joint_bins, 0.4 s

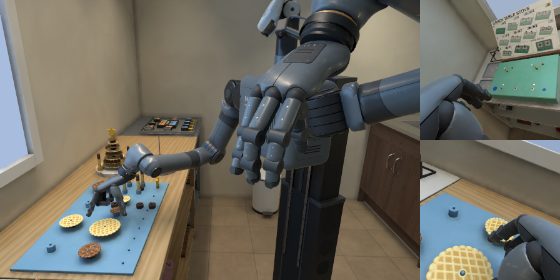R joints 6 26 -23 107 4 -67 64, 583 -206 68, 14 28 -95, 90 -43 0, 70, tips 17 -13 122, 29 103 124, 6 44 75, -13 40 67. L joints 80 139 -62 114 -71 72 -160, 394 441 476, 0 0 -100, -94 -34 0, 96, tips 17 13 122, 29 -106 123, 6 -107 125, -18 -107 121. Torso joints 740. Base. Camera 599 706 596, -38 -87 -30, -92 40 1

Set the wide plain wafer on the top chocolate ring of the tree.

137 122 118 111 120 135 137 185 128 128 128 128 128 128 128 128 128 128 128 128 128 128 128 128 128 128 128 255 128 128 128 128 128 128 128 128 128 128 128 128 128 128 128 128
